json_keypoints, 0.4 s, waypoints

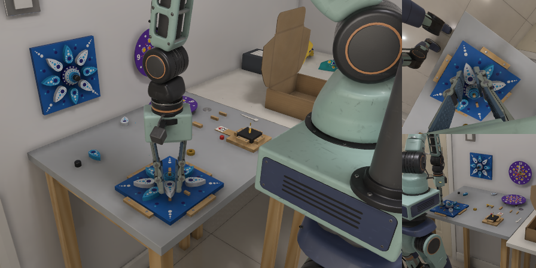R 349 126 61, 0 -1 -100, 62 78 -1, 25. Camera -173 578 562, 60 -64 -48, -72 -70 2
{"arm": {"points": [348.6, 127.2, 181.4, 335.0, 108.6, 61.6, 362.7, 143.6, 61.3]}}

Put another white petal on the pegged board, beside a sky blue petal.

{"arm": {"points": [348.3, 126.8, 172.8, 335.9, 112.7, 52.8, 360.6, 140.8, 52.8]}}
